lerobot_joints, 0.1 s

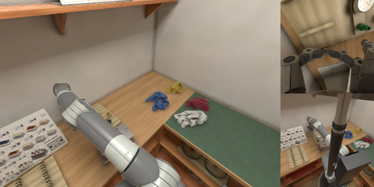R joints -23 69 -24 44 -131 -85 38, 780 188 948, -3 0 -100, -99 14 3, 14, tips 0 -23 158, 30 101 174, 0 15 160, -30 99 174. Torso joints 840. Base. Head -35 41. Camera 10 109 1717, 62 -43 -66, -57 -82 0
{"j1.pos": -23.5, "j2.pos": 69.5, "j3.pos": -24.2, "j4.pos": 44.4, "j5.pos": -131.0, "j6.pos": -84.8, "j7.pos": 38.2, "grip.pos": 9, "thumb_x.pos": 0.0, "thumb_y.pos": -22.8, "thumb_z.pos": 158.3, "index_x.pos": 30.3, "index_y.pos": 100.7, "index_z.pos": 173.6, "middle_x.pos": 0.0, "middle_y.pos": 14.9, "middle_z.pos": 160.3, "ring_x.pos": -30.3, "ring_y.pos": 99.4, "ring_z.pos": 173.8, "t1.pos": 839.6, "forward.pos": 0.0, "left.pos": 0.0, "turn_left.pos": 0.0, "pan.pos": -34.6, "tilt.pos": 41.3}

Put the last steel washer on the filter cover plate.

{"j1.pos": -23.4, "j2.pos": 65.5, "j3.pos": -25.0, "j4.pos": 51.8, "j5.pos": -129.9, "j6.pos": -77.6, "j7.pos": 36.7, "grip.pos": 0, "thumb_x.pos": 0.0, "thumb_y.pos": -18.8, "thumb_z.pos": 156.3, "index_x.pos": 30.3, "index_y.pos": 101.1, "index_z.pos": 173.4, "middle_x.pos": 0.0, "middle_y.pos": 9.5, "middle_z.pos": 157.8, "ring_x.pos": -30.3, "ring_y.pos": 99.5, "ring_z.pos": 173.7, "t1.pos": 839.8, "forward.pos": 0.0, "left.pos": 0.0, "turn_left.pos": 0.0, "pan.pos": -34.6, "tilt.pos": 41.3}
